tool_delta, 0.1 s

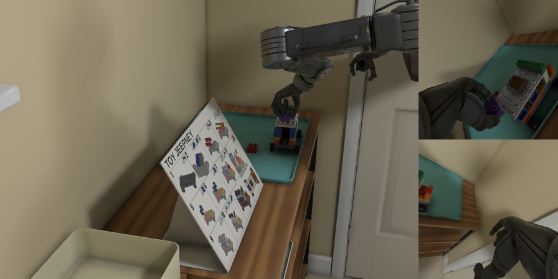R 524 593 1823, 0 100 0, -58 0 82, 40, tips 13 3 97, 13 75 98, 5 37 62, -8 34 55, -18 33 50. L 236 640 1604, 0 100 0, 89 0 -46, 27, tips 13 -19 104, 20 -59 105, 5 -59 105, -8 -34 48, -18 -34 43. Base. Camera 1570, 0 41 91, 100 1 0

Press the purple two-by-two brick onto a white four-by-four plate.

R500500500500500500501t501500500i501500500m500500500r500500501l500500500 L518493501500500479486t501489498i499505499m500506499r500500500l500499499 B500500500
